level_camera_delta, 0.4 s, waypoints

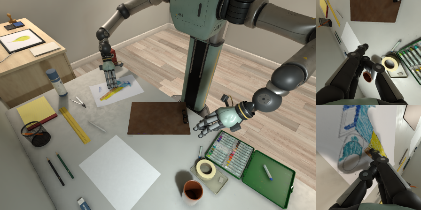R -294 709 847, 17 76 -63, 21 -65 -73, 0, tips 0 25 141, 23 12 156, 0 38 158, -23 12 156. L 183 540 375, -64 77 6, 77 64 3, 0, tips 0 -23 137, 23 -9 155, 0 -32 156, -23 -9 155. Camera 722, 0 73 68, 100 0 0

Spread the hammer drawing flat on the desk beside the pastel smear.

R482507507502500500500t500512491i500487496m500474499r500486496 L499500500t500492493i500499501m500514499r500500500
